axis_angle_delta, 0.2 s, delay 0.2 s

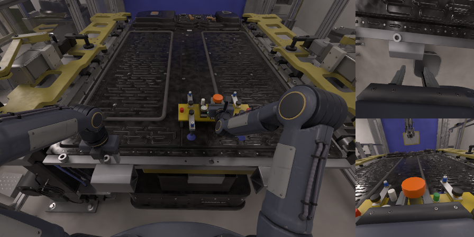R 684 -193 1077, 98 -1 -18, -1 -100 0, 30. L 357 250 1067, 0 0 -100, 0 -100 0, 48. Base. Head 0 46. Camera 54 0 1606, 69 0 -72, 0 -100 0

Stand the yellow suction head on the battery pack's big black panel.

right position: 0.0 0.0 -0.5; rotation: -0.19 0.98 0.04 0.4; gripper: 5.0
left position: 0.1 0.0 0.0; rotation: -0.22 0.97 0.04 0.1
base: 0.0 0.0 0.0
head: 0.0 0.2
